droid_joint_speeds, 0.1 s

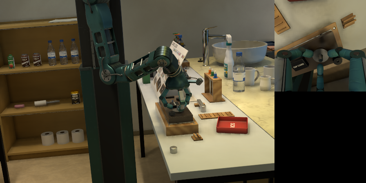R joints -53 2 113 38 -99 119, 219 298 903, 0 0 -100, 58 -81 0, 43, tips 0 -29 137, 26 15 137, -26 15 137. Torso joints 758. Base. Camera 1623 57 1373, -96 5 -26, 7 100 -7

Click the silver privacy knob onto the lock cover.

[0.48, 0.55, -0.60, 0.38, -0.75, -0.96, 0.76, 0.000, 0.037, 0.003, -0.018, -0.011, 0.000, 0.018, -0.011, 0.000, 0.000, 0.000, 0.000, 0.00]
